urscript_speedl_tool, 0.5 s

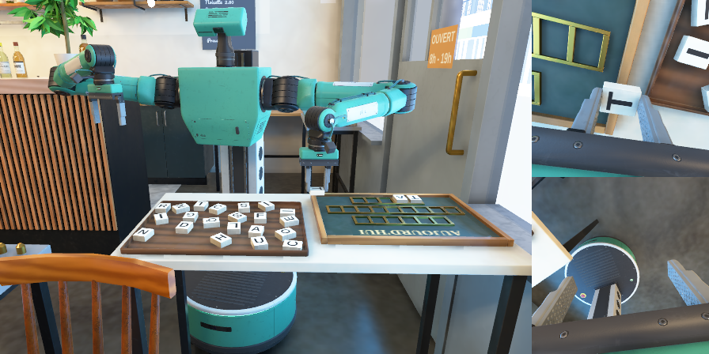R -533 175 1215, 0 100 0, -90 0 43, 110. L 155 357 1037, -1 100 -1, -100 -1 -2, 43. Base. Camera 429, 0 30 95, 100 1 0

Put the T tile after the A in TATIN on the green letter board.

speedl(in_tool([0.000, 0.000, 0.000, 0.00, 0.00, 0.00]), a=5) # right
rq_move(0) # right
speedl(in_tool([-0.021, -0.160, -0.001, 0.01, -0.01, 1.17]), a=5) # left
rq_move(176) # left
set_base([0.000, 0.000, 0.000])
